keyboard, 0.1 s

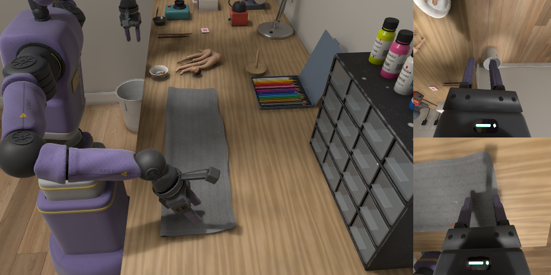R -26 635 453, 49 87 2, 6 0 -100, 38. L -279 574 1198, 0 100 0, -100 0 8, 27. Camera 689, 0 67 74, 100 0 0

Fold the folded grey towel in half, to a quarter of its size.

R> f8
